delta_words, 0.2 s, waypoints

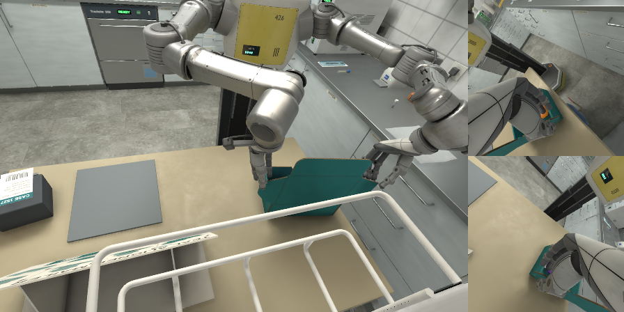R 129 490 395, 22 92 -31, -2 33 95, 25, tips 15 29 134, 25 71 136, 7 71 135, -11 71 131. L 471 490 426, -16 92 -35, 15 -33 -93, 26, tips 15 -29 134, 25 -72 136, 7 -72 135, -11 -72 131. Base. Camera 686, 9 72 69, 99 -12 0

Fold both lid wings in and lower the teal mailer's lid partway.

R right 21 down 6 away 2 tipaway 0 close 10t501505499i500497499m500499500r500500500 L left 20 down 6 near 2 tipaway 0 close 4t500498500i500503499m500501500r500500500 B500500500
